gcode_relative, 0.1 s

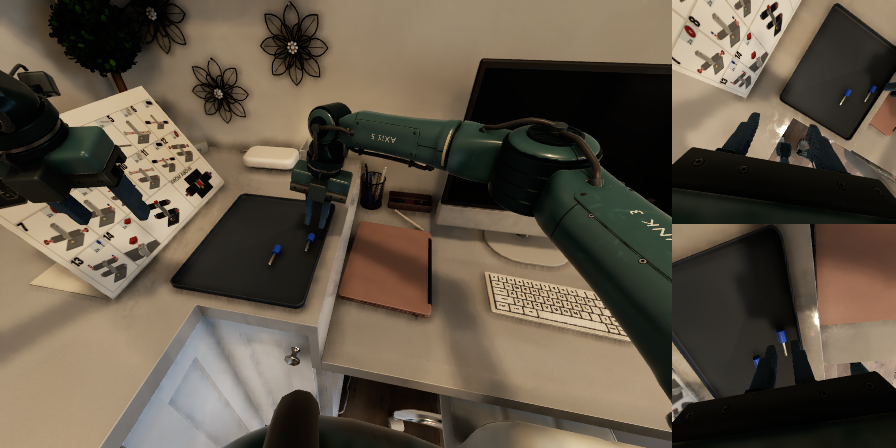R 573 -21 67, 1 17 -98, -30 -94 -17, 21. L 444 258 212, 29 1 -96, 1 -100 0, 66. Base. Head -7 40. Camera 114 -10 440, 76 -9 -64, -12 -99 0

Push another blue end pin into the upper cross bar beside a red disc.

T1 G91 G1 X0.7 Y2.3 Z-5.3 A0.0 B0.0 C-0.6 S20.6
